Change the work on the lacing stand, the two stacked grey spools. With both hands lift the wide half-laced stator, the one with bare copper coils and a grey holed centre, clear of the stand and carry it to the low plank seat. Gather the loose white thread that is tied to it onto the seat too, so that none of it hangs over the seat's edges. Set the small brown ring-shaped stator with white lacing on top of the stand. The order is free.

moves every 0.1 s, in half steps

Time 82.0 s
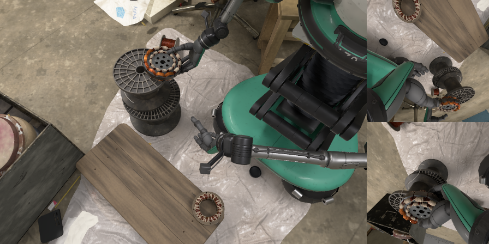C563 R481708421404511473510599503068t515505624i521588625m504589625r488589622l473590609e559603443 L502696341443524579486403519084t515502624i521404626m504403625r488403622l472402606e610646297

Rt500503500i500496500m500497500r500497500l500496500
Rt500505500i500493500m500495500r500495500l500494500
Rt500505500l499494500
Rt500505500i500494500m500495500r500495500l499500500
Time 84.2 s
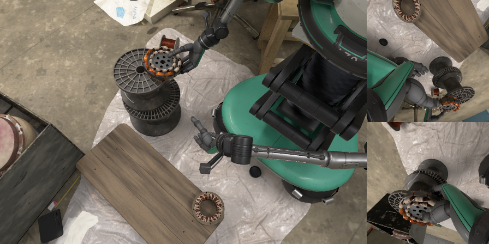C563 R481709421404511473510599503040t516527624i521584625m504580625r488580622l472587609e559603443 L502696341443524579486403519084t515502624i521404626m504403625r488403622l472402606e610646297

Rt500502500
Rt499502500
Rt499502500
Rt500502500
Rt500502500
Rt500502500
Rt500502500
Rt500502500
hold
Rt500502500
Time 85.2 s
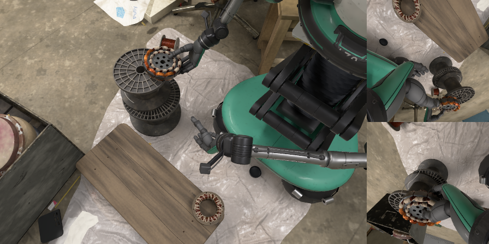C563 R481709421404511473510599503035t515532624i521584625m504580625r488580622l472587609e559603443 L502696341443524579486403519084t515502624i521404626m504403625r488403622l472402606e610646297

hold
Rt500504498i500495500m500498500r500499500l501498500
Rt501515494i500489500m500495499r500497500
Rt503526488i500482498m500491498r500496499l501497501
Rt503525488i500483498m500491498r500495499l500497501
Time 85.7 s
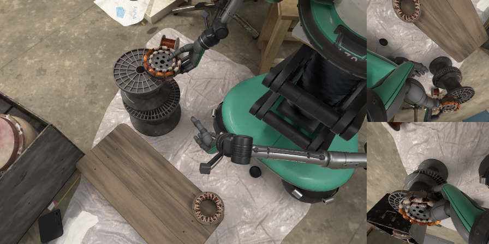C563 R481709421404510473510599503021t516541621i521577625m504577624r488578621l473585609e559603443 L502696341443524579486403519084t515502624i521404626m504403625r488403622l472402606e610646297

Rt503523489i499485497m500491498r500495499
Rl500499500
Rt503523489i499486498l500501500
Rt503524489i500486498
Rt503524488m500492498l501500500
hold
L499500502
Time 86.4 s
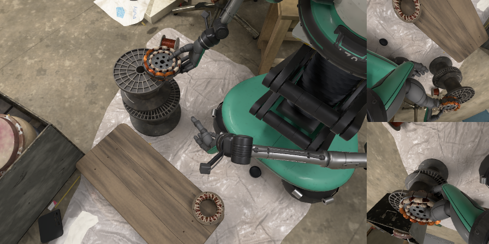C563 R481708421404510473509600503019t516541622i521575625m504575625r488577621l473584610e559603443 L502696341443524579486403519084t515502624i521404626m504403625r488403622l472402606e610646297

R503496497499500502500 L498504507502500501500
R506494492498500507500 L495506514503498503500
R508494483498492509500t503525488i500485497r500496500l499500500 L491510521505496503500e494500501
R508496475500484508500 L489514528505494505500e489498497
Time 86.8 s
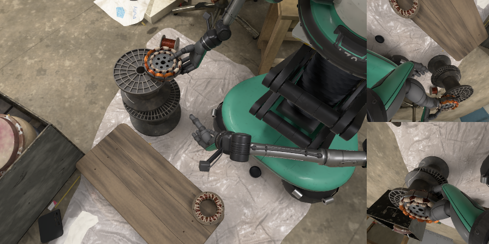C563 R482707418405505470504600503017t517543621i521574625m504574625r488578621l473584610e558603443 L501698345441521578487402516084t515502624i521404626m504403625r488403622l472402606e609646298

R508496467501478506500 L489518528508494506500e488498501
R508498461501476506500 L489518530508494506500e488498503
R508500457501474506500t500522489m500491498r499494499 L489516530508494506500e485498500
R504500458501474504500 L487516528508494506500e483496496
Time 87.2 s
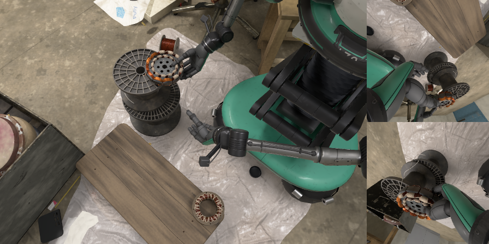C563 R484707410411500454498600504014t518544621i521572624m505575625r488576621l472584610e553603444 L498701351437513577492401510084t515502624i521404626m504403625r488403622l472402606e606645298

R498500461500472502500r500495499 L489516528505494505500e479496497
R495500464499472502500 L489516528506494507500e479496499
R492500467499472502500 L487516530508494506500e478496502
R488500470498472500500e438496508 L485516529510494506500e474494503
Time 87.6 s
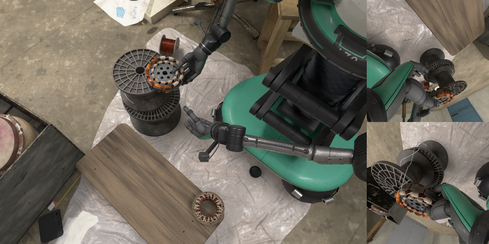C563 R484707403421498439495600504013t516545620i521571624m505575625r488575621l472584610e545603446 L495704358433506574496400504084t515502624i521404626m504403625r488403622l472402606e602644298

R485498473498472500500t500519490m500490497r500495499e427494506 L485512529507496504500e468492504
R482496471499472502500e431494503 L483510529e464488505
R482496471499472502500e438496499 L480508528e458486507
R482498470500472500500e435496496 L478506526e456484507
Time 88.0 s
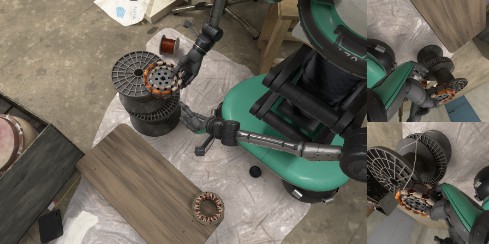C563 R481707398434496425493600501012t515545620i521571624m505573625r488573621l472584610e533603446 L491707364432503574497400502084t515502624i521404626m504403625r488403622l472402606e594642299

R480498470500472502500e430494493 L475504525e457484511
R480496470500474502500e436496492 L475504525e462484520
R483496475500478500500e452496492 L479502522e469486524
R489496480500482500500 L484500519e477488524
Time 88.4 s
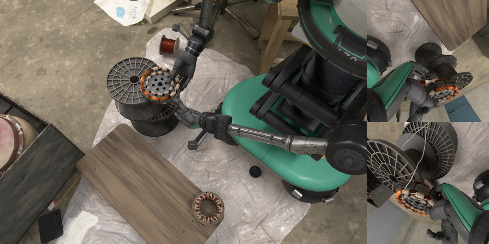C563 R478707392446494416491600498011t515546620i521571624m505573625r488573621l472584610e521603445 L486707369433503574497400502084t515502624i521404626m504403625r488403622l472402606e586639303

R493496489 L489502513e483490521
R497496495502494500500 L492502510e487492516
L495500505e492496508
L499500502
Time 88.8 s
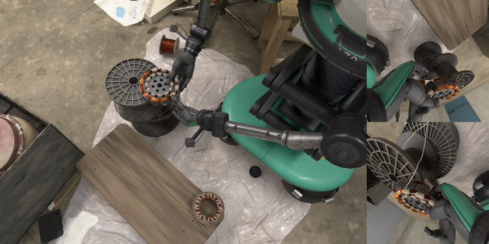C563 R478707392449494414491600498011t515546620i521571624m505573625r488573621l472584610e519603444 L484708371433503574497400502084t515502624i521404626m504403625r488403622l472402606e583637306

hold
hold
R500496498t503518491m499491497l502499500
hold
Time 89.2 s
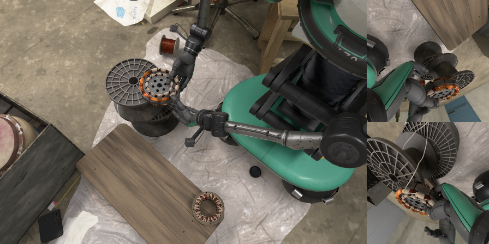C563 R478707392449494414491600498011t515546620i521571624m505573625r488573621l472584610e519603444 L484708371433504574497400502084t515502624i521404626m504403625r488403622l472402606e583637306

hold
hold
hold
hold
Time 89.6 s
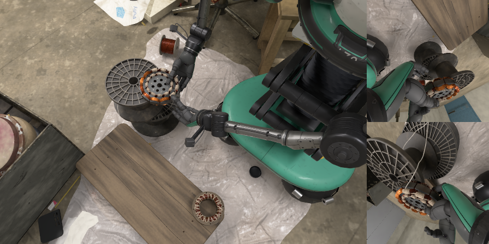C563 R478707392449494414491600498011t515546620i521571624m505573625r488573621l473584609e519603444 L484708371433504574497400502084t515502624i521404626m504403625r488403622l472402606e583637306

hold
Rt503518492l500499500
hold
hold
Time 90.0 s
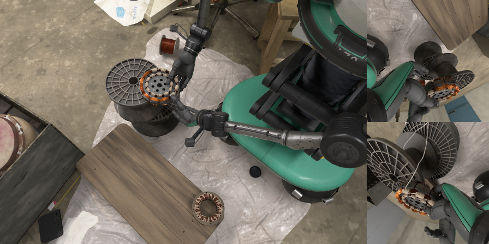C563 R478707392449494414491600498011t515546620i521571624m505573625r488573621l472584609e519603444 L484707371433504574497400502084t515502624i521404626m504403625r488403622l472402606e583637306

hold
hold
hold
hold
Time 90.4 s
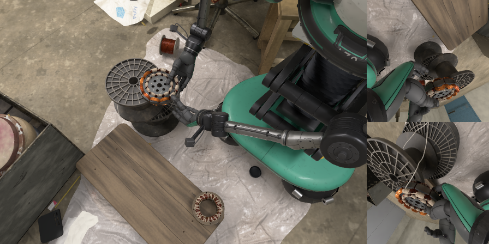C563 R478707392449494414491600498011t515546621i521571624m505573625r488573621l472584609e519603444 L484708371433504574497400502084t515502624i521404626m504403625r488403622l472402606e583637306

Ri500489498m499490497
hold
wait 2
Le494496491
Le488494485
